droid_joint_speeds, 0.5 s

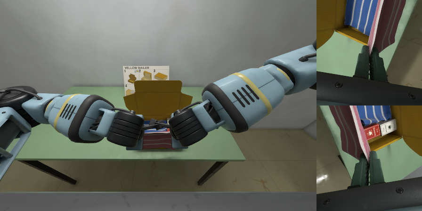R joints 126 20 -117 133 66 -73 28, 370 -69 1052, 51 0 -86, 86 0 51, 4. L joints 99 27 -93 134 57 -97 16, 366 75 1048, 50 0 -86, -86 0 -50, 4. Torso joints 507. Base. Head 0 42. Camera 110 0 1439, 74 0 -67, 0 -100 0

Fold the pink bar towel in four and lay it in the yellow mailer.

[-0.31, -0.15, -0.09, -0.33, -0.03, 0.15, -0.12, 0.94, -0.22, 0.18, -0.14, -0.16, -0.09, 0.27, -0.23, 0.95, 0.000, 0.000, 0.000, 0.000, 0.00, 0.00]
